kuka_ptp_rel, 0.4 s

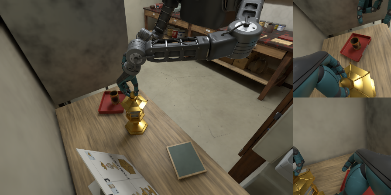R joints 11 15 -36 115 -3 -64 86, 534 -8 266, 30 64 -71, 90 -44 -1, 42, tips 15 8 124, 15 85 126, 7 44 74, -10 40 66. L joints 73 34 -80 71 85 -66 -24, 628 174 255, -13 23 -96, -50 82 27, 22, tips 15 -28 124, 23 -65 126, 6 -64 125, -10 -43 56. Torso joints 529. Camera 847 652 690, -40 -63 -66, -84 55 -2

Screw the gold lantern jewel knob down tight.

R: PTP_REL {A1 -0.05, A2 -0.02, A3 -0.04, A4 0.00, A5 -0.06, A6 0.02, A7 0.04}
R: GRIP(42.1)
L: PTP_REL {A1 1.33, A2 -8.26, A3 0.85, A4 -14.70, A5 10.56, A6 -15.58, A7 -52.12}
L: GRIP(6.7)
